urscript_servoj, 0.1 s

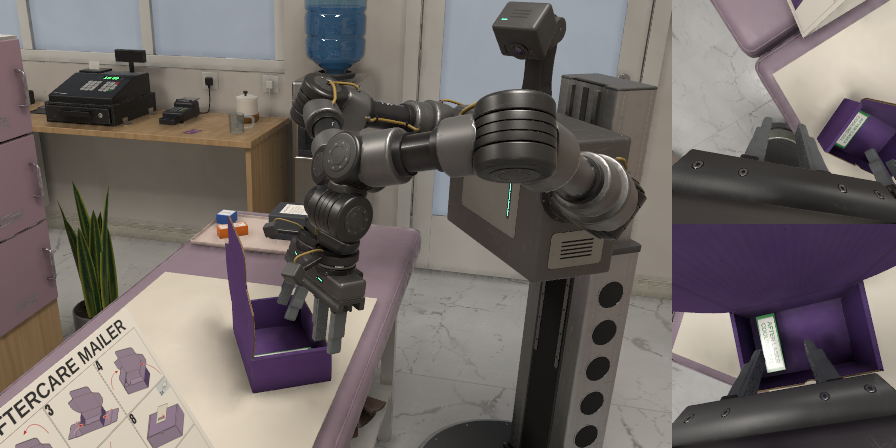R joints 107 -4 -110 93 -71 -7 8, 558 16 129, 38 0 -92, -1 -100 0, 56. L joints 123 30 -125 102 -65 19 -7, 555 264 196, 9 0 -100, 25 -97 3, 34. Torso joints 587. Base. Camera 822 1138 736, -29 -89 -36, -95 30 1
servoj([1.8637, -0.0751, -1.9223, 1.6239, -1.2333, -0.1171, 0.1380]) # right
rq_move(126) # right
servoj([2.1415, 0.5304, -2.1786, 1.7781, -1.1417, 0.3316, -0.1260]) # left
rq_move(177) # left
set_torso([0.587])
set_base([0.000, 0.000, 0.0000])

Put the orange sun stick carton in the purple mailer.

servoj([1.9270, 0.0576, -1.9682, 1.7881, -1.1969, -0.1094, 0.1524]) # right
rq_move(115) # right
servoj([2.1408, 0.5299, -2.1788, 1.7784, -1.1415, 0.3304, -0.1254]) # left
set_base([0.000, 0.000, -0.0001])
